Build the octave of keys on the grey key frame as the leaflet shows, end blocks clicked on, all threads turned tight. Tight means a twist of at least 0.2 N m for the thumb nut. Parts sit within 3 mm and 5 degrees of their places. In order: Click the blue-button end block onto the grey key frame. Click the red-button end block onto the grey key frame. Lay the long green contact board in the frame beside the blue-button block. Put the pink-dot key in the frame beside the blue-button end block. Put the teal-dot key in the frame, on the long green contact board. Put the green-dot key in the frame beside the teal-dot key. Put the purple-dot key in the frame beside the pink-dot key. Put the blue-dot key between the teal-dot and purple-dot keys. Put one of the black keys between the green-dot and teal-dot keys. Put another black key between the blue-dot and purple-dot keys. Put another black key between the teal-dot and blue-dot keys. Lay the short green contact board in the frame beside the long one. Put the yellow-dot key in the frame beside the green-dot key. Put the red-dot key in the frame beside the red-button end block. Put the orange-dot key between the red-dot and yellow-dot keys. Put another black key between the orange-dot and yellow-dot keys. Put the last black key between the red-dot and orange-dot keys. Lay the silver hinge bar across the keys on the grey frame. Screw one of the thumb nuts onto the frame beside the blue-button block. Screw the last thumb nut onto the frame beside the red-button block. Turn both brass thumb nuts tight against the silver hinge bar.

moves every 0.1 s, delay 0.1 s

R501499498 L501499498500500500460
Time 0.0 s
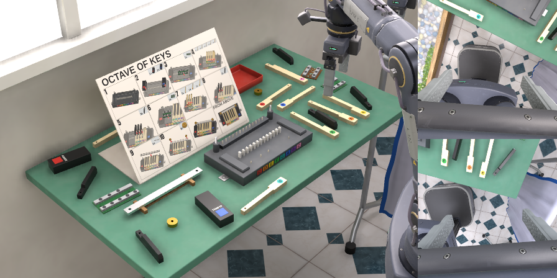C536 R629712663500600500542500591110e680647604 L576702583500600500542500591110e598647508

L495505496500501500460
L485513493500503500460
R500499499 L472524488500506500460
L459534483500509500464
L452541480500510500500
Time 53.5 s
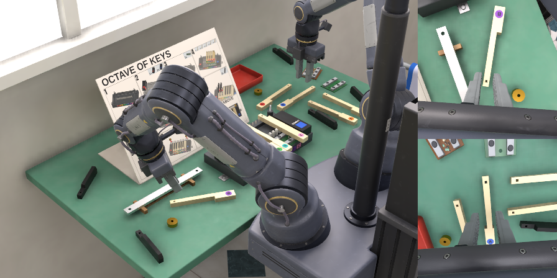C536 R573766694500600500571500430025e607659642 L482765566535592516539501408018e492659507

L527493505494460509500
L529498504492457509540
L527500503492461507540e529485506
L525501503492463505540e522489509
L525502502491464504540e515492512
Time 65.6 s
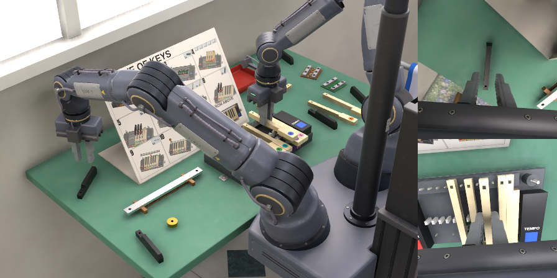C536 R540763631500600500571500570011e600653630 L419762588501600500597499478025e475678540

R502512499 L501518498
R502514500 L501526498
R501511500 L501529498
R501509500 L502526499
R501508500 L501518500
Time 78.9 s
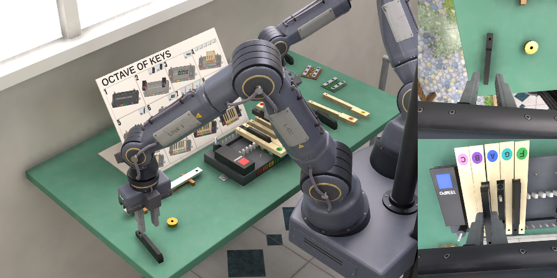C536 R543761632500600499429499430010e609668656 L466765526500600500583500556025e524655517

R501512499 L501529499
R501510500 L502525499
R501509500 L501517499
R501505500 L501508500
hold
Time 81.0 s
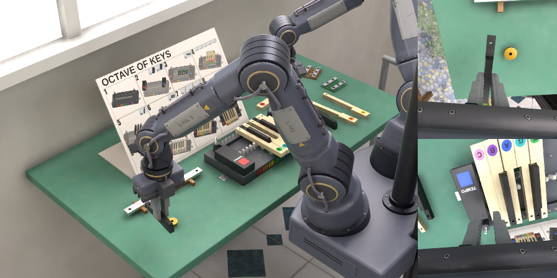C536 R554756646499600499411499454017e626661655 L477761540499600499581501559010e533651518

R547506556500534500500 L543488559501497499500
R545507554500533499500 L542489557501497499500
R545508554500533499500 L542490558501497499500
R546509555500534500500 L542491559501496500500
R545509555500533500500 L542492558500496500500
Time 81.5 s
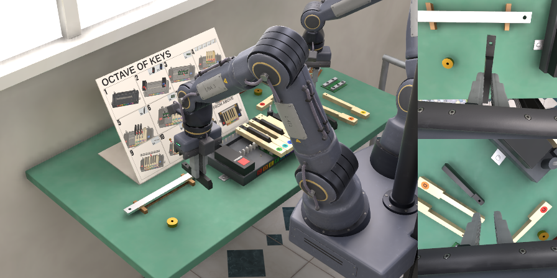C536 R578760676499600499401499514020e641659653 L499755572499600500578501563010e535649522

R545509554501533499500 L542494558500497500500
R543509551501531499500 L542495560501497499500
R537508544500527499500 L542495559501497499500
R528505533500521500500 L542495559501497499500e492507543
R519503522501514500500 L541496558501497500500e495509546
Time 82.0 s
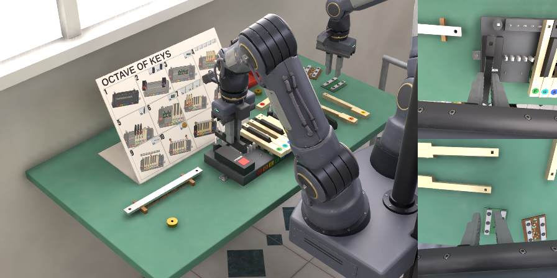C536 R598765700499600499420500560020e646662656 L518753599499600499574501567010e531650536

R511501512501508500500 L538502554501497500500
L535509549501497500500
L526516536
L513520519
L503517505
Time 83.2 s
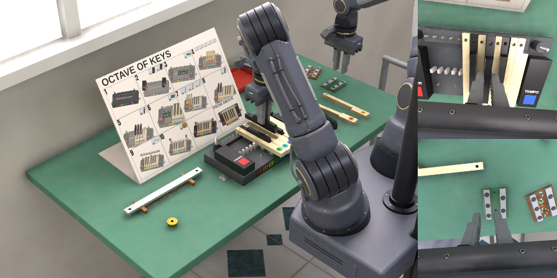C536 R603766707499600500430500571020e647663658 L538760628499600500571501571010e531657564

hold
R499499498 L499499498
L499499498
hold
L500500499
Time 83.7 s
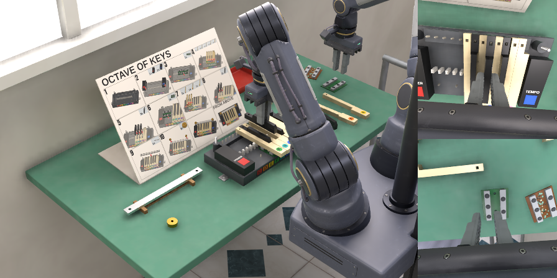C536 R603766706499600500430500571020e646663658 L537760627499600500571501571010e531657563

R500506499 L502505499500499499500
R499516499500500499500 L503511498
R499524499 L502513498500500499500
R499527499 L501512498
R500524499 L501510498
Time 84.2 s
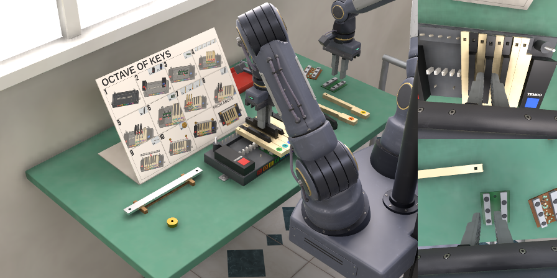C536 R603772706500600499430501571020e645666661 L538764627501600500570500571010e530658565

R500518499 L501508498
R500510499 L500505499
L500502499
hold
hold
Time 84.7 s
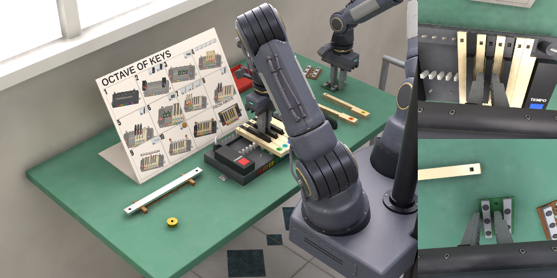C536 R603781706500600499430500571020e643669665 L538767627500600500570500571010e530659567

R500499499500500500479 L500500498500500500510
L500500498500500500507
hold
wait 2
L500500499
R500494499 L500495499
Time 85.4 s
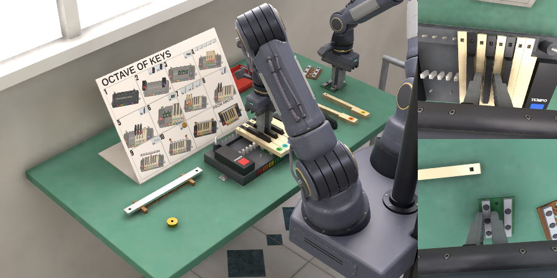C536 R603781707500600499430501571011e643670665 L538768627500600500570500571017e530659567

R500484498 L500483499
R498474495 L496474494
R492466487 L487472483
R484466474 L475478469500501500500
R474473458 L464488456500502500500
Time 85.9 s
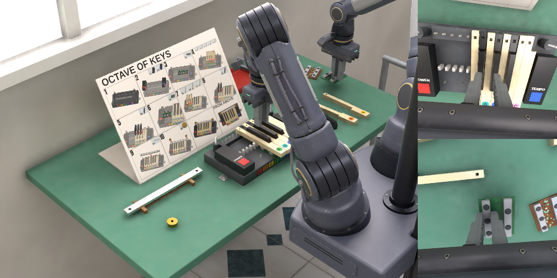C536 R599768701500600500430500571011e645663657 L533757621500600500571500571017e530654556

R467481447 L456496447500502500507
R463486442500500500500 L453500443500502500500
R463489442 L454501444500502500500
R463490441 L453503443499502500500
R464490443e486496494 L456503446
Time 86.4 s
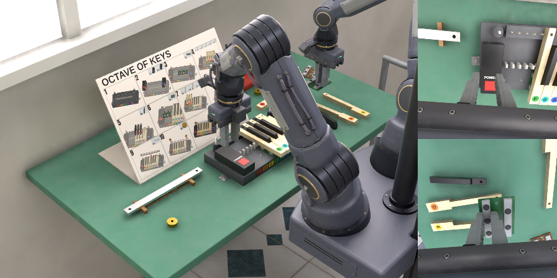C536 R583761676500600500430500571011e641656649 L512757595501600500573499568024e528651537

R463491442500500500500e482498496 L458503449500502501500
R464492442 L464502456
R464493442 L474502468
R464494443 L485501481
R464495443 L494500492499501500500
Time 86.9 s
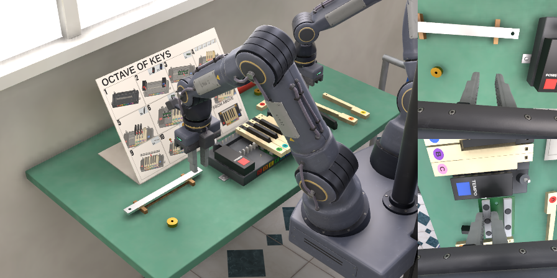C536 R563757645501600501430500571011e630655646 L493758573500600501575499566024e530651524

R463495442
R464495442 L501499500
R464496443
R465499443
R468505447
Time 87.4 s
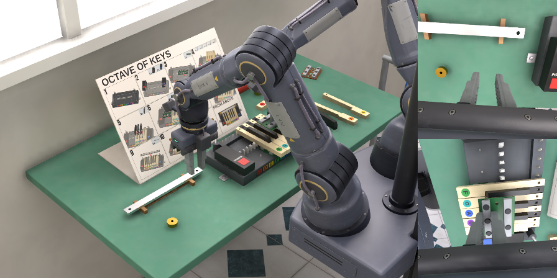C536 R544755615501600500430500571011e610657640 L492758572501600500575500566024e530651524

R476516460
R484524475
R494524490
R499518498
R502509501
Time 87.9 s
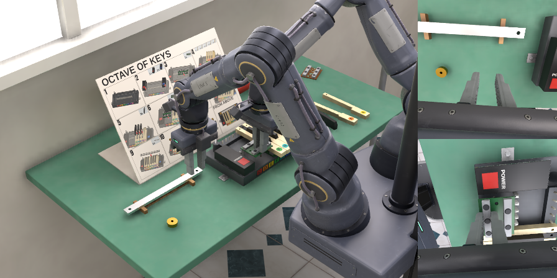C536 R534765600501600500430500571011e592663632 L492758572501600500575500566024e530651524

R502502501
hold
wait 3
R502499501 L502499501
hold
L502499501
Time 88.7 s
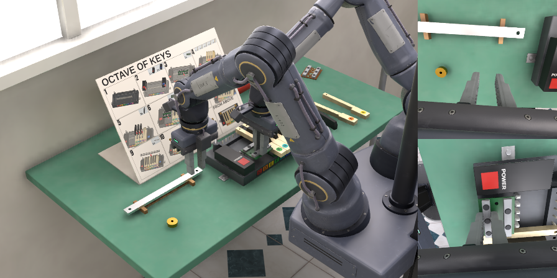C536 R535766600500600500430500571011e591663633 L493758572501600500575500566024e530651524

hold
hold
R502506500500500501500
R502513499
R502514499
R502512499
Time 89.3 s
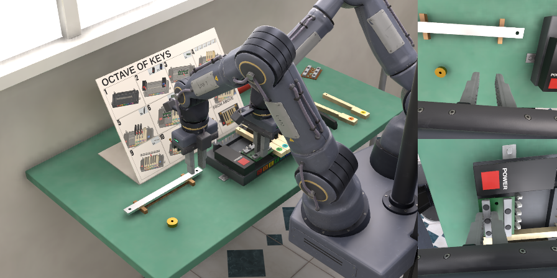C536 R535768600500600500430500571011e590664633 L493758573501600500575500566024e530651524

R502510500
R502508500 L502499500
R501504500
R501501500
hold
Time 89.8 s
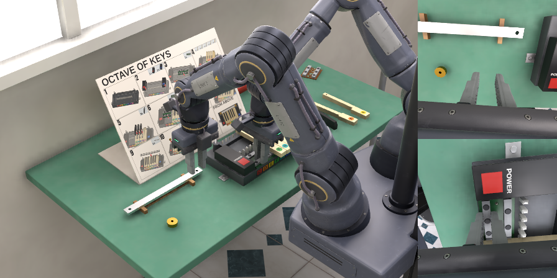C536 R535773600500600500430500571011e588666632 L493758573501600500575500566024e530651524

hold
R501501500500500500510
R501501500500500500507
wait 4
R501493500
R501482500
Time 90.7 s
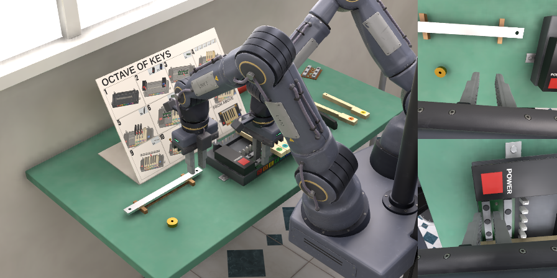C536 R535774600500600500430500571017e587666632 L493758573501600500575500566024e530651524

R502471500
R503466501
R511467509
R525473520
R539485532
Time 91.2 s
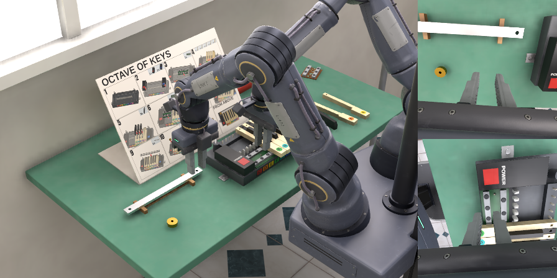C536 R538759603500600500430500571018e600658635 L493758572501600500575500566024e530651524

R549496540
R553503544500501500540
R554505545500501500540
R555505545500500499540
R555506545500500499540
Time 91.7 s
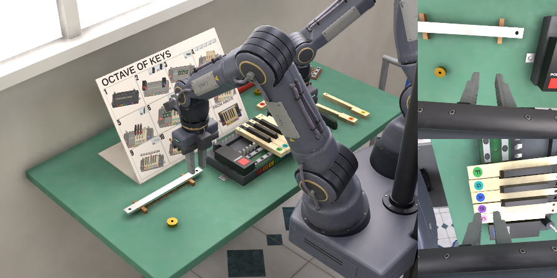C536 R563758624499600500430500572018e627652641 L493758573501600500575500566024e530651524

R555507545500500500540
R554508544501500500532
R554508544
R555509545500499499500
R552509543
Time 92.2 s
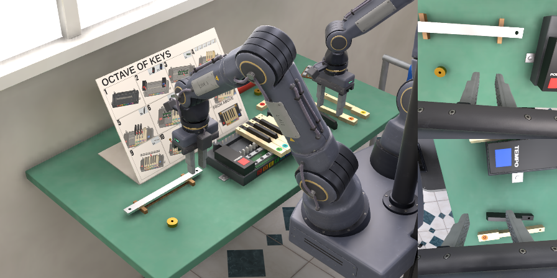C536 R589762645499600500430499572058e646650637 L493758573501600500575500566024e530651524

R548508539
R539506532501499500500
R528504523
R516502513
R507501505
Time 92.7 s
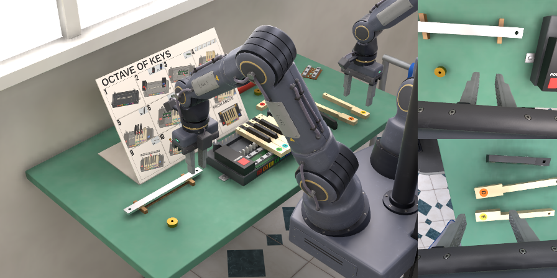C536 R611766664499600499429500571068e654649632 L493758573501600500575500566024e530651524

R502500501
R500499500
hold
R500505499
R499514499
